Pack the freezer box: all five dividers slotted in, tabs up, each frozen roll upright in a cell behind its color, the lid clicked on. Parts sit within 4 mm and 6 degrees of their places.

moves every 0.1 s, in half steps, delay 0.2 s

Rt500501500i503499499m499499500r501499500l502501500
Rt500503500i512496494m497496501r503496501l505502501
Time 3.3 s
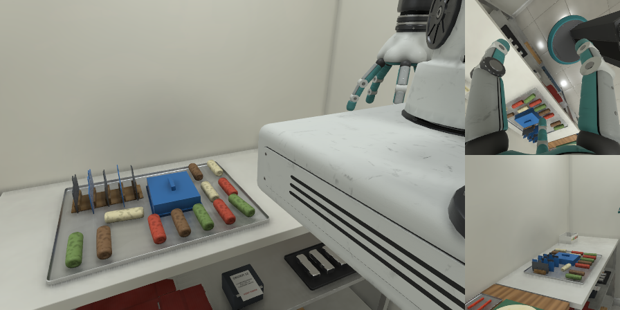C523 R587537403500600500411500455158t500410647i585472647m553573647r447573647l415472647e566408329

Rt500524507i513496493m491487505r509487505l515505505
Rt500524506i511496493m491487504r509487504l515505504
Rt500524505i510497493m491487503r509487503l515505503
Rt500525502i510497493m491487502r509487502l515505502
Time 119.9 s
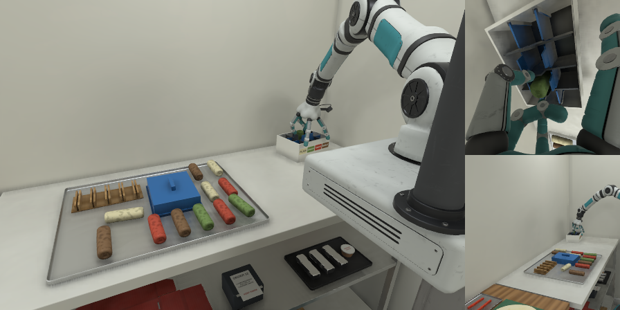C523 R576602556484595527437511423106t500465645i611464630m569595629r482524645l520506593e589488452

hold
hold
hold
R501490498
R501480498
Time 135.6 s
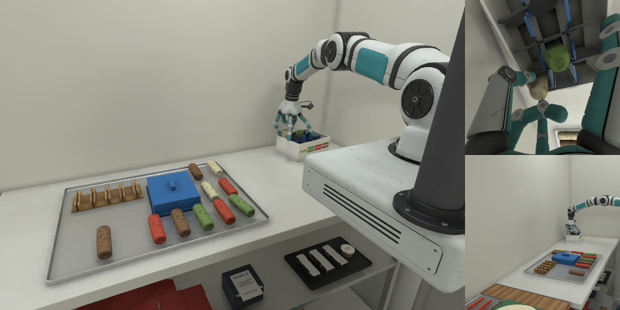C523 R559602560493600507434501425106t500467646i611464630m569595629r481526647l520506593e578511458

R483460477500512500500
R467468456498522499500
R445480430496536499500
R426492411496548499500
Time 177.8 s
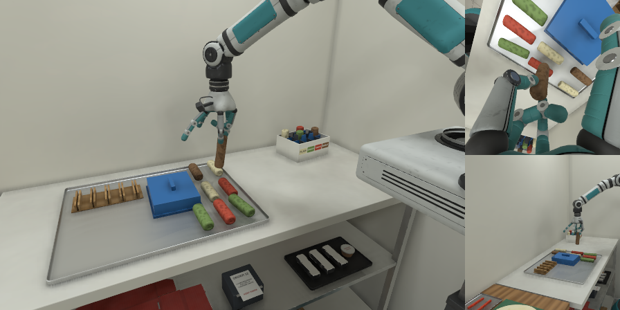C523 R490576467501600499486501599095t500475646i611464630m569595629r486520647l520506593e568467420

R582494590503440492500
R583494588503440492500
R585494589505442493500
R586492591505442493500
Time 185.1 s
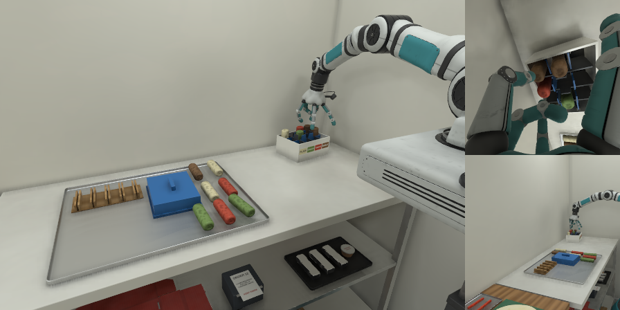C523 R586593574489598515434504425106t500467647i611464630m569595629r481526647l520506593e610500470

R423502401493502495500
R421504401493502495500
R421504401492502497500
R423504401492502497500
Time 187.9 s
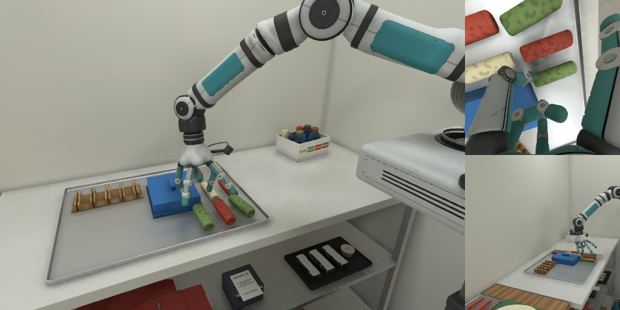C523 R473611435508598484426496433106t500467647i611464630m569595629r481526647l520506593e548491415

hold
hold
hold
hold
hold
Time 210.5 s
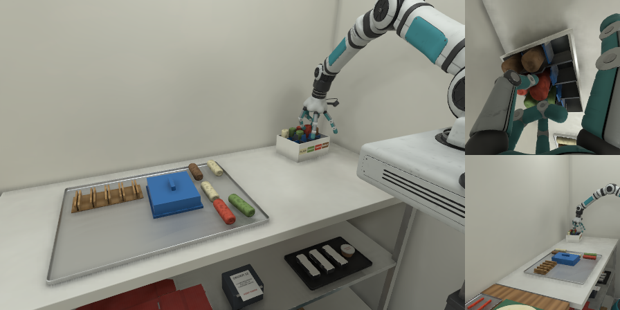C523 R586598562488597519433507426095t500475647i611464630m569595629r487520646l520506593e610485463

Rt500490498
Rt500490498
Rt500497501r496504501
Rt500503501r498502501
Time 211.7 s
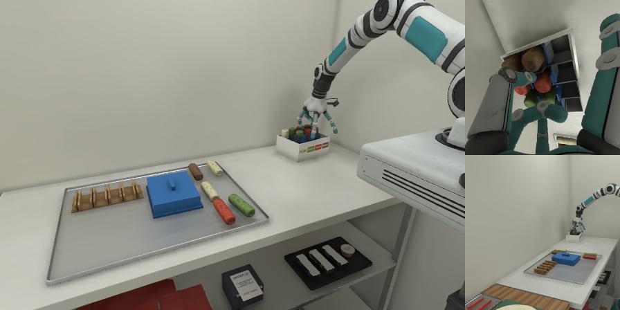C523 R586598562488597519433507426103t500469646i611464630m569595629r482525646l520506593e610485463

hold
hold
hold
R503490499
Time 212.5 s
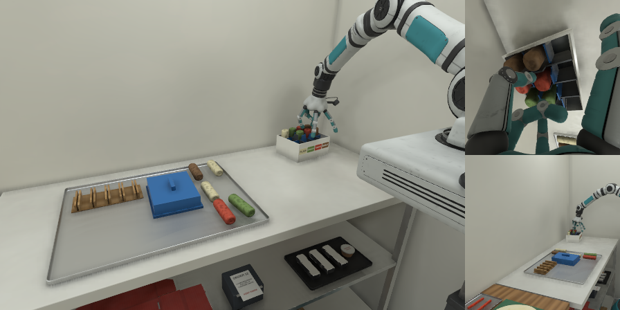C523 R586596562488597519433507426103t500469646i611464630m569595629r482525646l520506593e610484463

R453490470490540498500
R445496465487548500500
R443500464487550500500
R443502464487552500500
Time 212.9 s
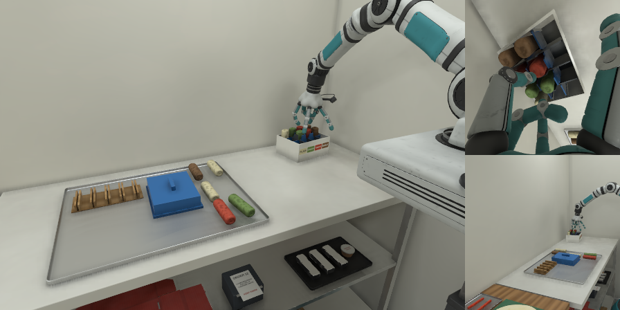C523 R580592559492598517422505438103t500469646i611464630m569595629r482525646l520506593e605482461

R443502464489552502500
R445502465488552504500
R445502465488552504500
R444504467489552507500
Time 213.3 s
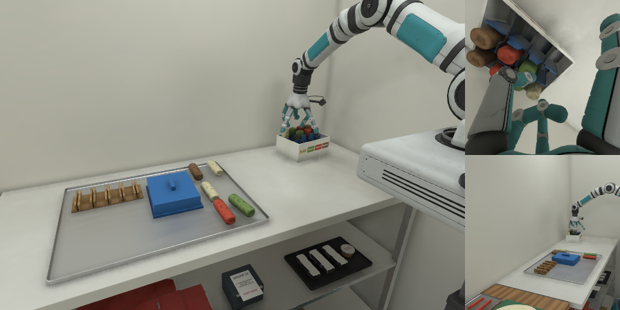C523 R565593550498600509403500477103t500469646i611464630m569595629r482525646l520506593e598483459

R444502467490552509500
R447502465490550509500
R449502466490550509500
R448502468492552510500
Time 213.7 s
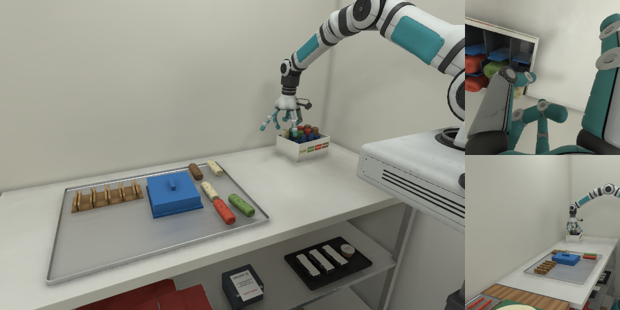C523 R552594543496600502402495518103t500469646i611464630m569595629r482525646l520506593e592485458

R448502468492552510500
R447502465493550512500
R449502466495552513500
R449502466497552514500
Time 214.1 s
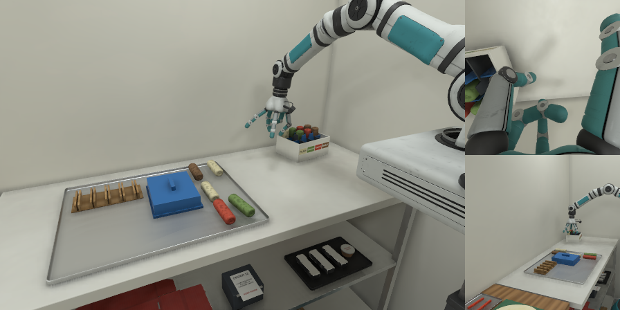C523 R540595536489599498417492555103t500469646i611464630m569595629r482525646l520506593e588485456

R451502465497550514500
R451502465498550512500
R450502467500552513500
R449502464501552513500
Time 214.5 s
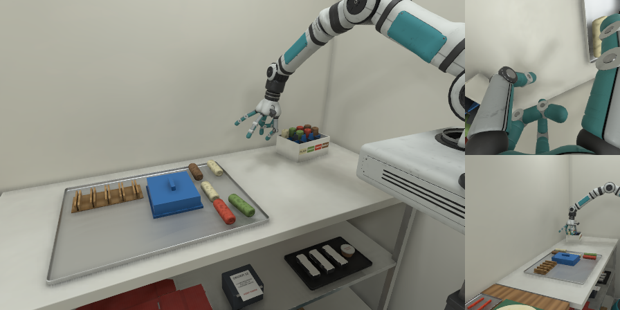C523 R527596528479598502445487583103t500469646i611464630m569595629r482525646l520506593e585481452

R449500464503552514500
R451502465504550512500
R451502465504550512500
R455502466505548510500
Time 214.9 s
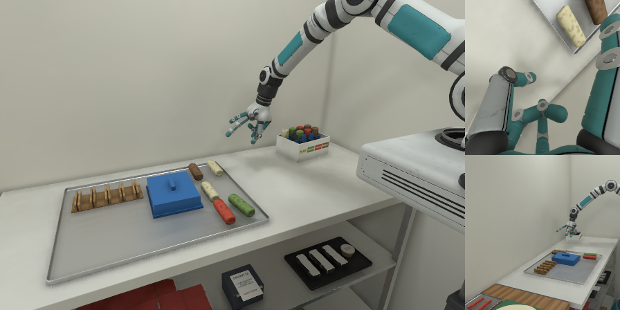C523 R515597521473595513484482597103t500469646i611464630m569595629r482525646l520506593e581477446

R458502470505544508500
R462502471507540509500
R465500472507536509500
R467500475506534507500
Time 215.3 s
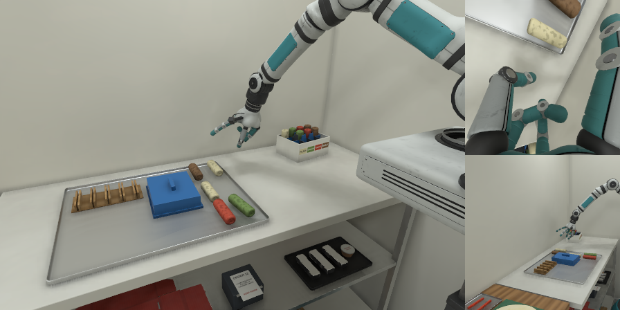C523 R505598515473593526521479596103t500469646i611464630m569595629r482525646l520506593e575475440

R467500475506536507500
R467502475507536505500
R468502476507534505500
R467508475507534505500
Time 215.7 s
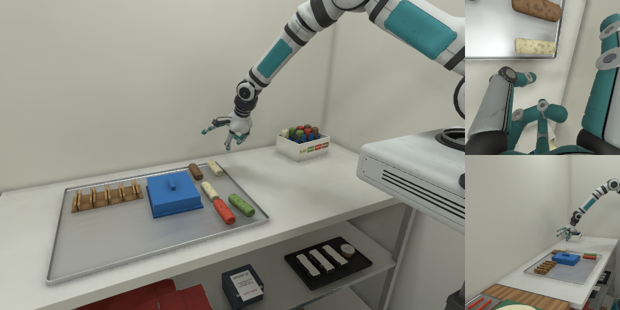C523 R496598509477590538547476585103t500469646i611464630m569595629r482525646l520506593e569476434

R462520471507534505500
R462538471507526505500
R468552476504516501500
R479552482
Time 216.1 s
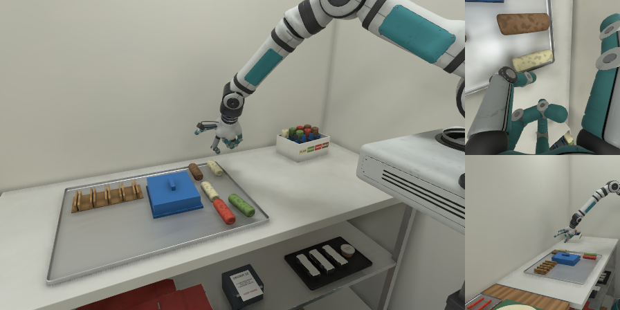C523 R488601504486587547567474569103t500469646i611464630m569595629r482525646l520506593e562481430

R488538487
R495520492501500503500
R500506496
hold
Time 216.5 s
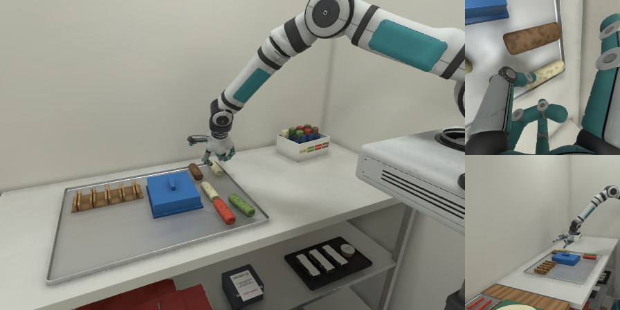C523 R482612500489586549572473564103t500469646i611464630m569595629r482525646l520506593e555490429

hold
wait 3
R504496501
hold
hold
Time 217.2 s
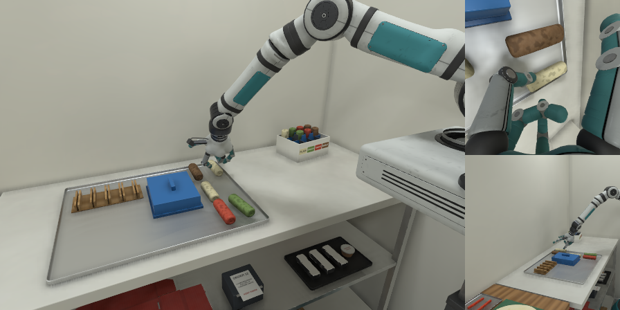C523 R482613500488586550572473563103t500469646i611464630m569595629r482525646l520506593e555491429

hold
R504502500
R504510500
R506520500500502500500
R506526502
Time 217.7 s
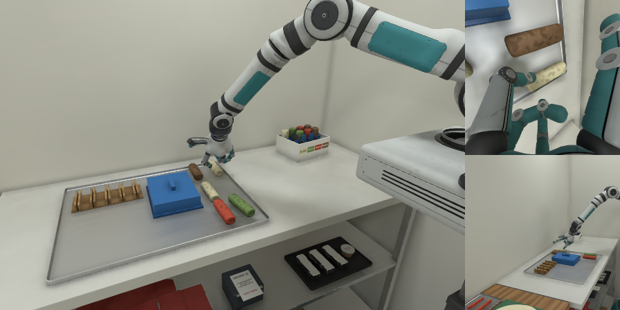C523 R482613500488586550572473563103t500469646i611464630m569595629r482525646l520506593e555491429

R508530503500502500500
R508530501500502500500
R506520500500502500500
R504512500500502500500
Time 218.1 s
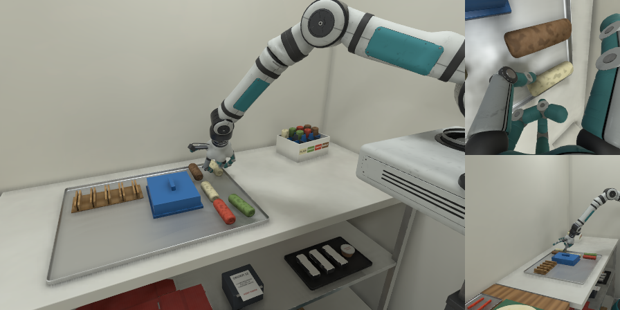C523 R483619501489586550573473563103t500469646i611464630m569595629r482525646l520506593e553495430

R503504499
R503500499
hold
hold
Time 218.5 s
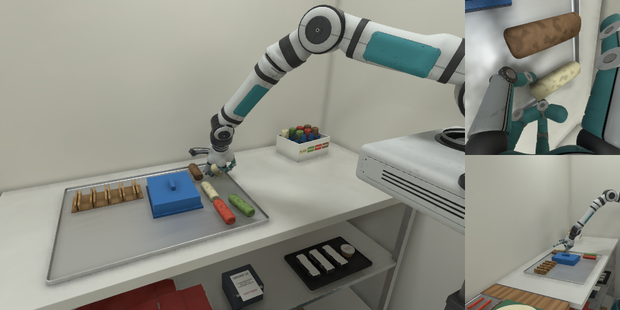C523 R483623501490586550574473562103t500469646i611464630m569595629r482525646l520506593e553498431

Rt500507500r503495500
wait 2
Rt500502500
Rt500502501r502497500
Rr503495499
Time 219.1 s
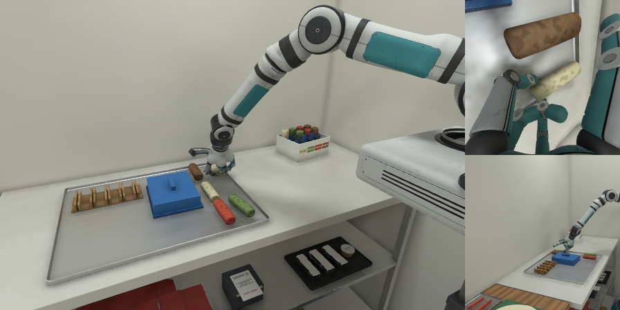C523 R483623501490586550574473562097t500475646i611464630m569595629r484522647l520506593e553498431

Rt500503500r504493499
Rr505493498
Rt500504498r505492497
Rt500504496r504492496
hold
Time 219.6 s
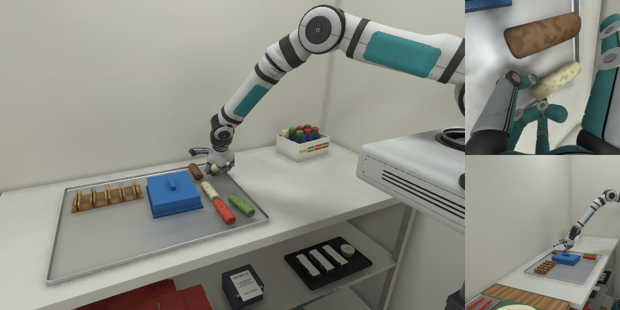C523 R483623501490586550574473562095t500475648i611464630m569595629r486520648l520506593e553498431

hold
R502486501499498502500
R500470504499498504500
R500452513498498506500
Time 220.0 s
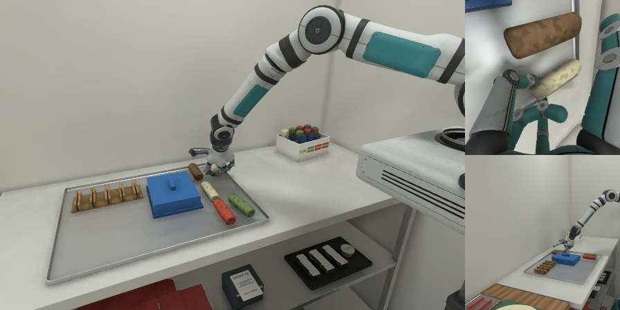C523 R483623501490586550574473562095t500474646i611464630m569595629r487519647l520506593e553498431

R495438519497496508500
R492432529497498509500
R489434534494500511500
R487438542497502509500
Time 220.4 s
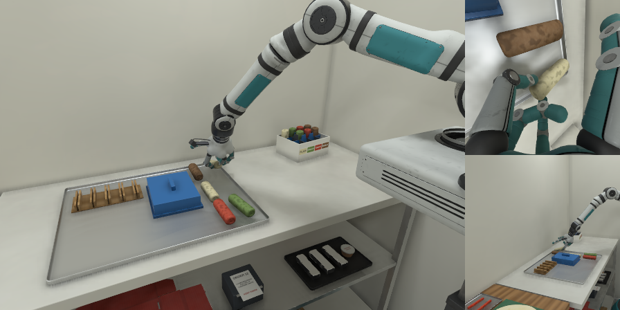C523 R482614504486586548573477564095t500474646i611464630m569595629r487519647l520506593e556492431

R485438548497504508500
R494430545
R509418540497500501500
R531408533496498499500
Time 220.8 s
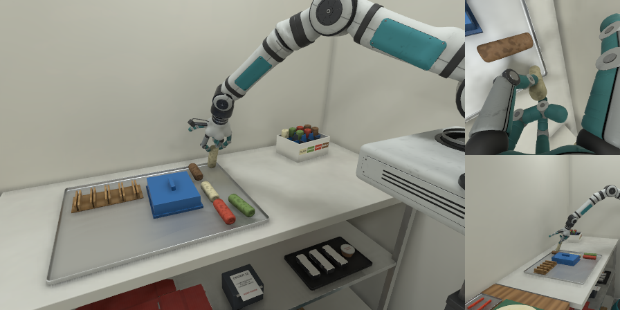C523 R479601513480587546576484563095t500474646i611464630m569595629r487519647l520506593e559489434

R555406531494496498500
R579424533491494497500
R598450540489492494500
R612472548488490493500
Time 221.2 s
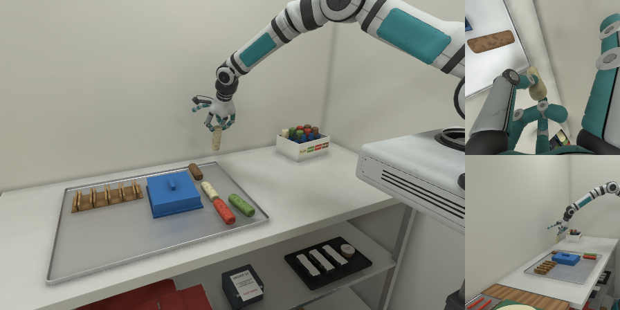C523 R485582521480588543575485565095t500474646i611464630m569595629r487519647l520506593e567479435

R620482550486488493500
R622486551486488491500
R623486549486488491500
R623488549486488491500
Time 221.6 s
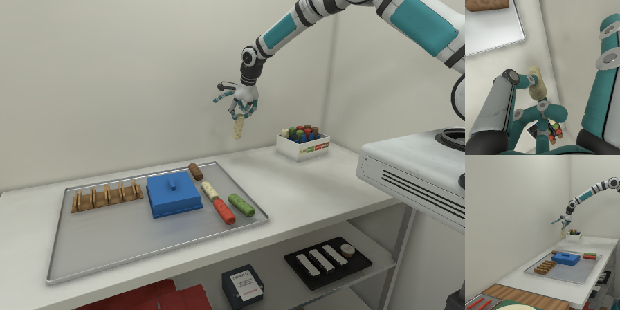C523 R508575531481593533569488572095t500474646i611464630m569595629r487519647l520506593e579471440

R622486551486488491500
R622488551486488491500
R619488548487490489500
R608492544491492490500
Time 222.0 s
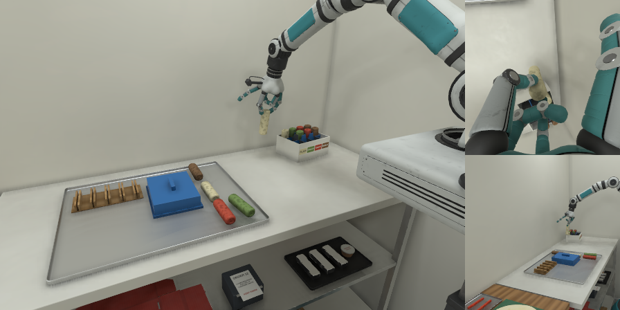C523 R535572541485597521561492579095t500474646i611464630m569595629r487519647l520506593e590471447

R591496536494494493500
R566498524495496496500
R539500514
R517500506
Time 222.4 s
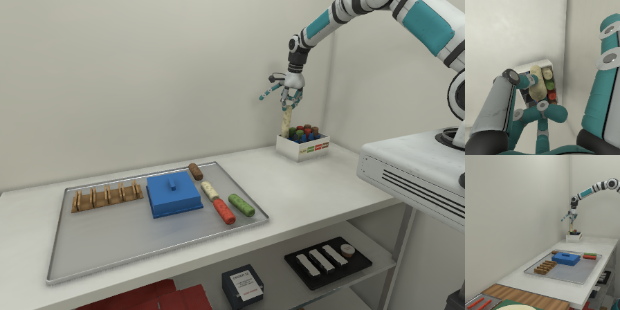C523 R559571551490599513555495583095t500474646i611464630m569595629r487519647l520506593e599474453

R504498500
hold
hold
hold
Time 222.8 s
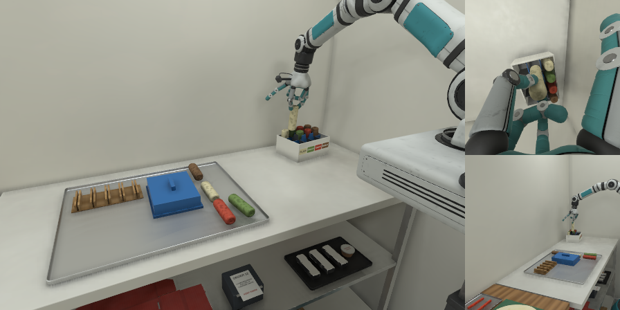C523 R564571553491599511555496584095t500474646i611464630m569595629r487519647l520506593e601475455

hold
hold
R501498496
hold
